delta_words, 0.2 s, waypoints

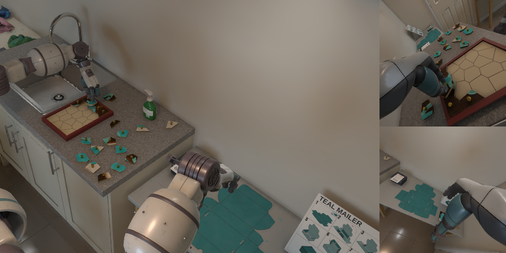R 159 931 728, 0 100 0, 71 0 70, 119, tips 21 -14 152, 30 130 154, 6 130 155. L -397 1294 1622, 1 100 1, -70 0 71, 0, tips 21 -43 153, 24 -71 156, 9 -55 86. Base. Camera 2286, 6 66 74, 100 -10 0

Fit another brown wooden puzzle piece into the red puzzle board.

R right 0 tipaway 0t500500500i500500500m500500500 L left 41 down 12 near 13 cw 20 tipleft 1 open 1t501495499i501505499m500500500 B500500500
